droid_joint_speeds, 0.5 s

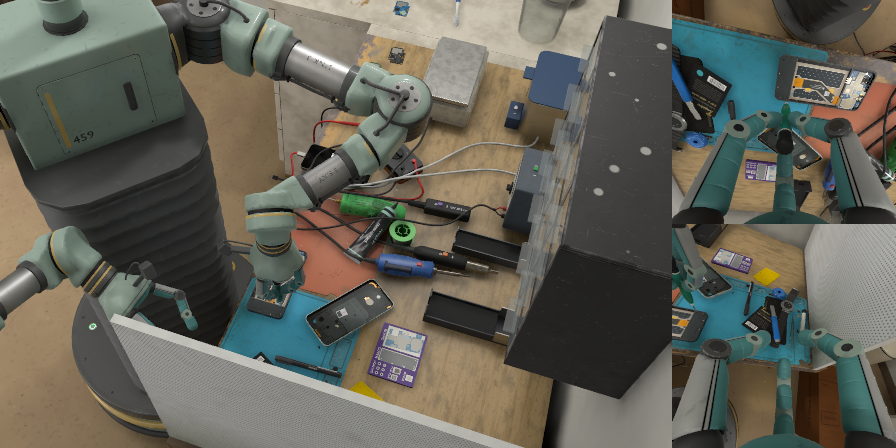R joints 78 31 -126 142 15 -94 -131, 411 -30 141, 71 50 -50, 49 -86 -15, 36, tips 0 -26 146, 23 13 147, -22 12 146. L joints 83 42 -103 126 103 -95 107, 382 170 97, 0 0 -100, -99 13 0, 6, tips 0 14 146, 10 -5 147, -8 -4 146. Torso joints 377. Base. Camera 1015 -79 1259, -50 29 -82, 48 87 1

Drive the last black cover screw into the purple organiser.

[0.00, 0.00, 0.00, 0.00, 0.00, 0.00, 0.00, 0.75, 0.000, 0.000, 0.000, 0.000, 0.000, 0.000, 0.000, 0.000, 0.000, -0.13, 0.02, 0.16, 0.03, 0.04, -0.16, -2.08, 0.76, 0.000, 0.000, -0.002, -0.006, 0.002, -0.008, 0.006, 0.004, -0.008, -0.001, 0.000, 0.000, 0.000]
